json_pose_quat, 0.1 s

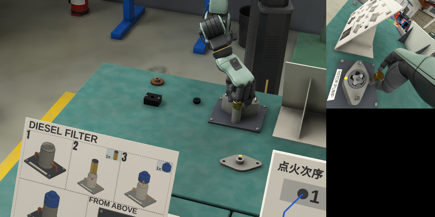R 42 447 94, 0 0 -100, -66 75 0, 20, tips 17 29 148, 24 82 150, 8 54 84, -13 51 75. Base. Camera 312 1957 1099, -1 -82 -57, -100 0 2
{"arm": {"position": [0.042, 0.447, 0.094], "rotation": [0.001, -0.355, 0.935, 0.001], "gripper": 0.020, "thumb": [0.017, 0.029, 0.148], "index": [0.024, 0.082, 0.150], "middle": [0.008, 0.054, 0.084], "ring": [-0.013, 0.051, 0.075]}, "base": [0.000, 0.000, 0.000]}

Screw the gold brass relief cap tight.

{"arm": {"position": [0.042, 0.447, 0.095], "gripper": 0.010, "thumb": [-0.001, 0.037, 0.149], "index": [0.040, 0.074, 0.150], "middle": [0.008, 0.054, 0.083]}}
